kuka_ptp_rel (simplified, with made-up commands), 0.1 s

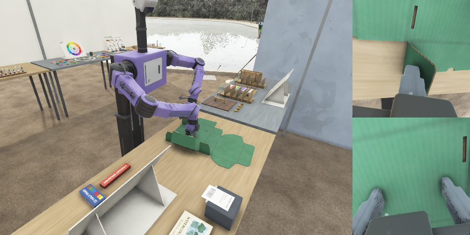R joints 72 26 78 94 -84 -85 97, 443 -55 795, 0 0 -100, 1 -100 0, 90. L joints 71 56 77 125 -87 -66 86, 332 107 835, -9 -33 -94, 0 -94 33, 0. Torso joints 792. Base. Camera 833 -1007 1514, -41 77 -48, 88 48 3

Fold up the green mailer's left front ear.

R: PTP_REL {A1 0.01, A2 -0.02, A3 -0.01, A4 0.01, A5 -0.01, A6 -0.01, A7 0.05}
L: PTP_REL {A1 0.76, A2 -4.40, A3 -1.28, A4 -1.61, A5 -0.15, A6 -3.83, A7 5.03}
